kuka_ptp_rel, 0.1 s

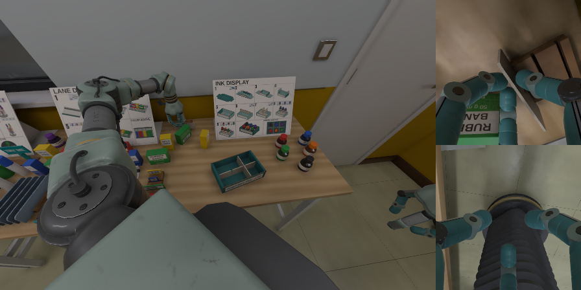R joints 97 49 -95 106 -120 108 -4, 483 -251 989, 0 0 -100, -90 -44 0, 40, tips 0 -28 147, 24 14 146, -24 14 147. L joints 89 75 -103 67 -110 89 8, 443 629 889, 4 -1 -100, 73 68 2, 9, tips 0 17 147, 8 -5 147, -9 -5 146. Torso joints 374. Base. Head 39 47. Camera 87 52 1408, 52 43 -73, 64 -77 0

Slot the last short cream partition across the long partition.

R: GRIP(39.8)
L: PTP_REL {A1 0.54, A2 0.11, A3 0.00, A4 0.28, A5 -0.41, A6 0.65, A7 -0.06}
L: GRIP(0.0)
